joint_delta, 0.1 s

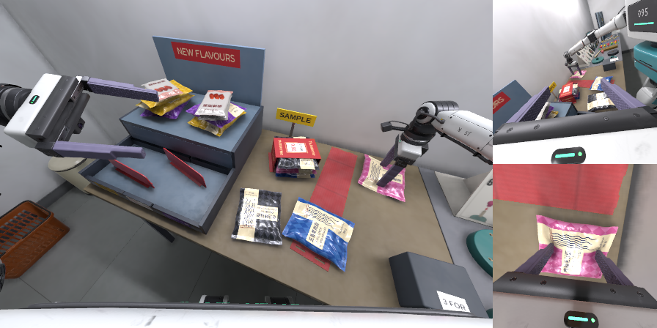R joints 76 50 -86 45 -96 81 -62, 544 -523 781, -3 -6 -100, 84 -54 1, 105. L joints 25 46 10 107 -58 89 -61, 416 204 1097, 12 -97 -22, -96 -6 -27, 128. Torso joints 319. Base. Camera 147 2 1285, 65 1 -76, 1 -100 0

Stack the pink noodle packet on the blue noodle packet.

R495498499496501495499501 L502500498499499500501500 B500500500
